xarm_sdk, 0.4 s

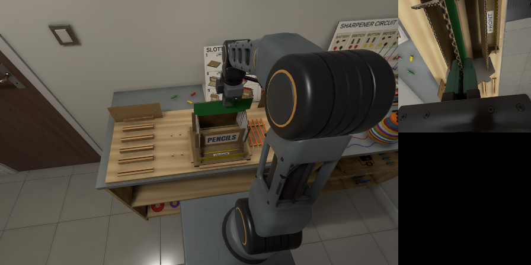R 459 -12 279, 0 0 -100, -100 1 0, 3. Base. Head -8 55. Camera 12 156 753, 57 -8 -82, -14 -99 0
arm.set_servo_cartesian([459.2, -11.7, 278.7, -179.8, 0.0, -90.4])
arm.set_gripper_position(27)
base.move(0.0, 0.0, 0.0)
head.move(-8.1, 54.9)

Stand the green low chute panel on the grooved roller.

arm.set_servo_cartesian([459.1, -12.5, 267.9, -179.7, 0.0, -90.4])
arm.set_gripper_position(4)
base.move(0.2, 0.0, 0.0)
